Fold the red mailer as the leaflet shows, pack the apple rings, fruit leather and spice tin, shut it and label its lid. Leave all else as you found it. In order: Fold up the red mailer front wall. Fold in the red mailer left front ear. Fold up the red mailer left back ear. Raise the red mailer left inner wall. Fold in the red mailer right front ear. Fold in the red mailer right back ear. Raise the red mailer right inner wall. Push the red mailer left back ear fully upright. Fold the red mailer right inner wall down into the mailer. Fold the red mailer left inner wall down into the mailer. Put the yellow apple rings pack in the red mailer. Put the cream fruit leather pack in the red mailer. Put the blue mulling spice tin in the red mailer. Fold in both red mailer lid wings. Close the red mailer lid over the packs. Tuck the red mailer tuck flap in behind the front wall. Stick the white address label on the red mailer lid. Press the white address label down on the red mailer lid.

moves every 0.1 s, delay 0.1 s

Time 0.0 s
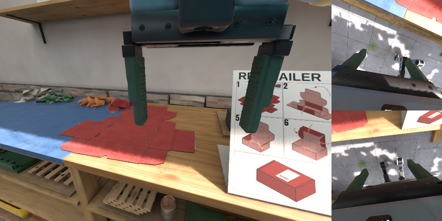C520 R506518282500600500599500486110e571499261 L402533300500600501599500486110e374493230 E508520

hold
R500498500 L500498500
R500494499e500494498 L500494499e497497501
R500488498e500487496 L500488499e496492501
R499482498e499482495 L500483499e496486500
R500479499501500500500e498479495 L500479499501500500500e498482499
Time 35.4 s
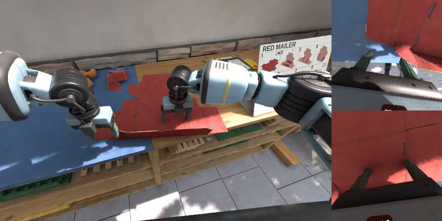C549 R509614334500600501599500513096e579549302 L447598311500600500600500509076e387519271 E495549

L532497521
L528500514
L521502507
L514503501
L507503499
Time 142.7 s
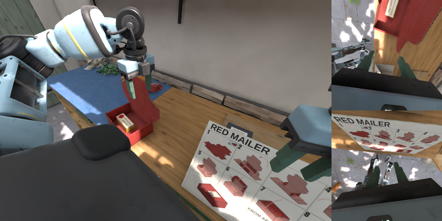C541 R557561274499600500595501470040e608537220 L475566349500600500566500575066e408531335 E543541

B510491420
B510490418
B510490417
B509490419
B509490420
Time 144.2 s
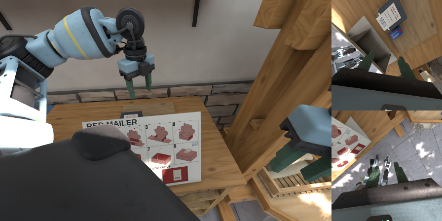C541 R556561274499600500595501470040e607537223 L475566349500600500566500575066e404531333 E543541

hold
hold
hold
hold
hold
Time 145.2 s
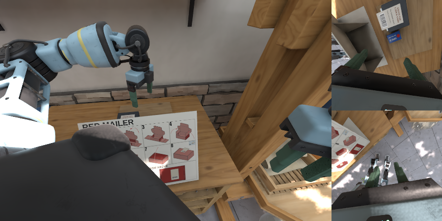C541 R557561274499600500595501470040e607537223 L475583358495600500522501598105e404534334 E543541

L499538521501468503500e509503505
L499540519501471502500e508503505
L499542516502476502500e508505505
L499542511501485501500
L499540506500493500500
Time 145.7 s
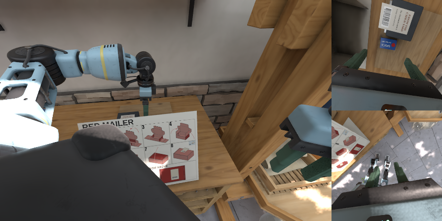C541 R556561274499600500595501470040e607537223 L474603366491600498480501598105e409537337 E543541

L499539504
L500537502501500500500
L500523501
L500508500
hold
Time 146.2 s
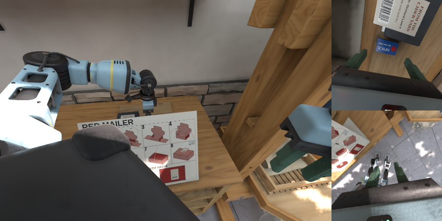C541 R556560274499600500595501470040e607537223 L474617367491600498479500598105e411541339 E543541

hold
L499514500
L498528500
L497534500
L497532500500501500500
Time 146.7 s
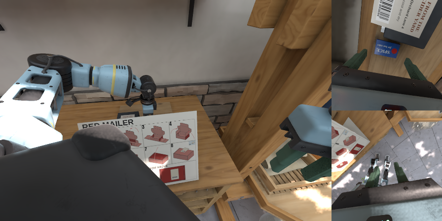C541 R556560274499600500595501470040e607537223 L473628367491600498479500598105e413543340 E543541

L498527499
L498521499
L499518500
L499516500
L499510500
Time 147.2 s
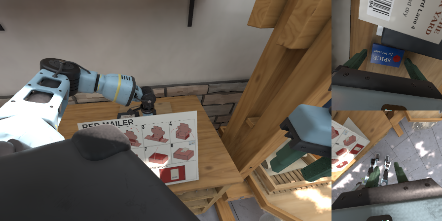C541 R556560274499600500595501470040e607537223 L473638367491600498479500598105e416547341 E543541

hold
hold
hold
L500500500500500500471
hold
hold
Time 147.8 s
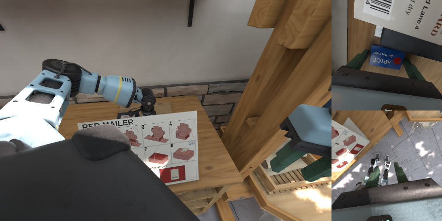C541 R556560274499600500595501470040e607537223 L472639367491600498479500598085e416547341 E543541

hold
hold
hold
L500500500500500500490
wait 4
L502484500
L503467501
L504454501
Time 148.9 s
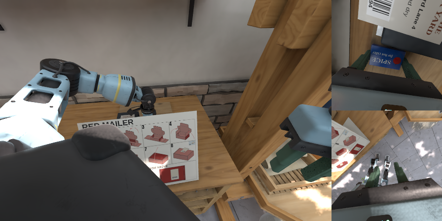C541 R556560274499600500595501470040e607537223 L473630367492600499480500598084e414546340 E543541

L503451500
L504447499500504500500
L504446496499509500500
L502446491499518500500e493486496
L501447487500525501500
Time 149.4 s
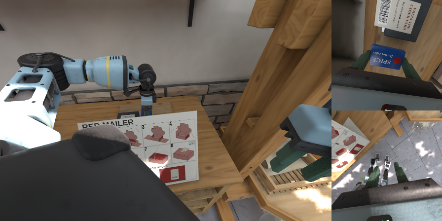C541 R556561274499600500595501470040e607537223 L475604365492600500494500600084e408539337 E543541

L501448485500529501500
L501449484499530500500
L500452483499532500500
L500458482499534501500
L501465482499534501500
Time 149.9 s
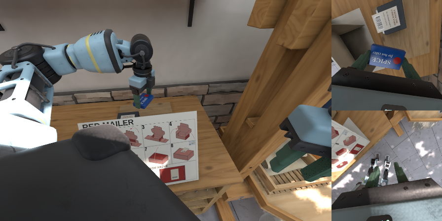C541 R557561274499600500595501470040e607537224 L475577355493600505555500583084e405535335 E543541

L501471482499534500500e498492497
L501474482499534500500e495491496
L501477483500532500500
L500486489500520500500
L500496496499507500500
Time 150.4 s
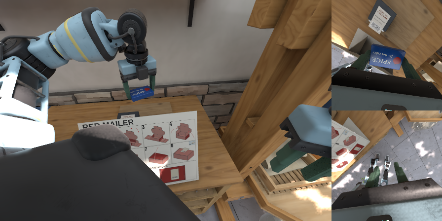C541 R557561274499600500595501470040e607537224 L475566348496600508588500548084e404531334 E543541

hold
hold
hold
B499501505
B498501513
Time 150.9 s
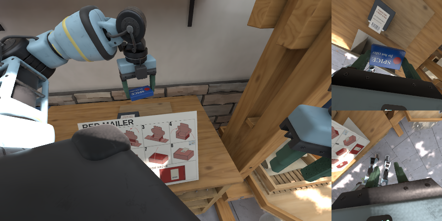C541 R556561274499600500595501470040e607537223 L475566348496600507588500547084e404531334 E543541

B497502523
B496503533
B495505542
B494505549
B493506557
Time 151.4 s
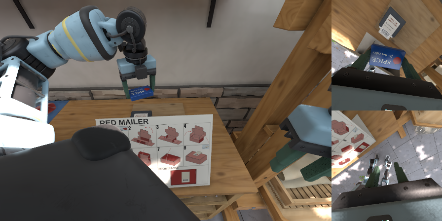C541 R556561274499600500595501470040e608537221 L475566348496600507588500547084e407531335 E543541

B492507564
B492507569
B491507573
B490507578
B490508581
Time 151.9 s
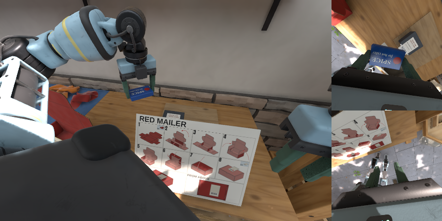C541 R556561274499600500595501470040e607537223 L475566348496600507588500547084e404531333 E543541

B490508582
B490508582
B490508581
B490508579
B490508576
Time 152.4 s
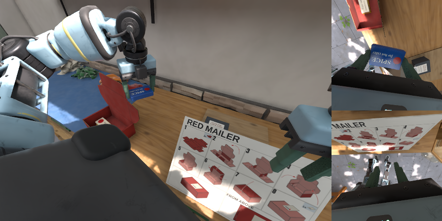C541 R557561274499600500595501470040e607537223 L475566348496600507588500547084e404532333 E543541

B491507572
B492507566
B492506560
B493505554
B494505546
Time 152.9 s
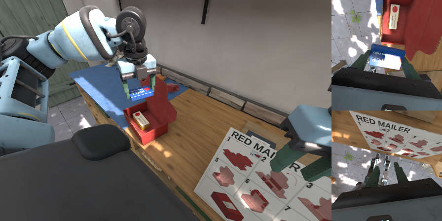C541 R557561274499600500595501470040e607537223 L475566348496600507588500547084e404532333 E543541

B496504537
B497503528
B498502519
B499501509
hold
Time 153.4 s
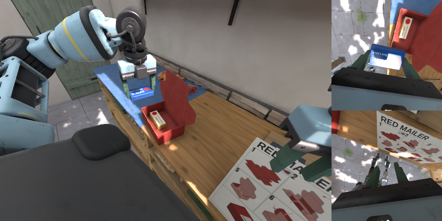C541 R557561274499600500595501470040e607537223 L475566348496600507588500547084e404532334 E543541

hold
hold
hold
hold
L511519505
L522539511
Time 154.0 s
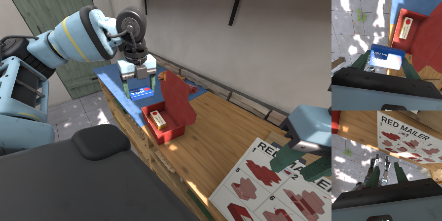C541 R557561274499600500595501470040e607537224 L475566348496600507588500547084e405532334 E543541

L527549514
L527547514
L526547513e524504511
L526547513e526503512
L524547513
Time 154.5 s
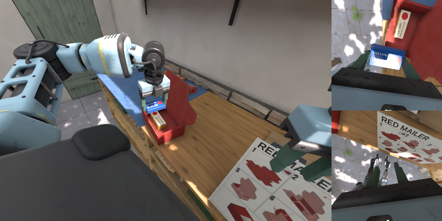C541 R557561274499600500595501470040e607537224 L489591355495600507588501547084e418534341 E543541

L521548513
L517548514501499499500
L513548513
L509546511e519514505
L506543509e517514504
